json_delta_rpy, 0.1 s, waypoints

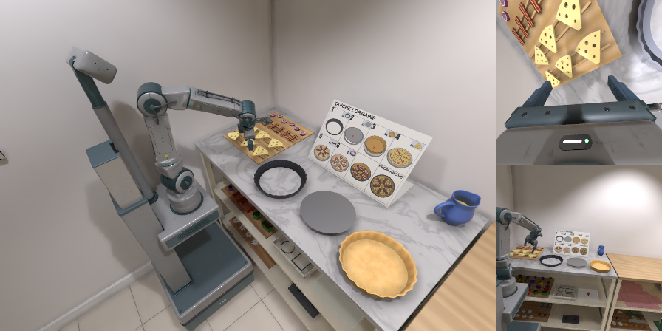R 438 -41 132, 24 40 -88, -46 -76 -47, 110. Base. Camera -109 -882 820, 40 64 -65, 80 -60 -10

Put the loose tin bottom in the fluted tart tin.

{"arm": {"position": {"x": -10.0, "y": -30.0, "z": 0.0}, "rotation": {"roll": -0.2, "pitch": 0.4, "yaw": -0.5}, "grip": 0.78}}
